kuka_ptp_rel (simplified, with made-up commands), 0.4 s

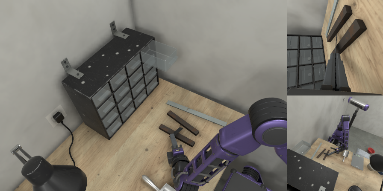R joints -9 36 21 120 -101 74 60, 549 31 34, 65 -67 -37, -26 26 -93, 0. Torso joints 63. Camera 267 441 902, 46 -46 -76, -80 -59 -12

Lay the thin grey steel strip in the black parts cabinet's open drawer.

PTP_REL {A1 0.10, A2 -0.78, A3 0.12, A4 0.05, A5 0.41, A6 -0.20, A7 -0.69}
GRIP(0.0)
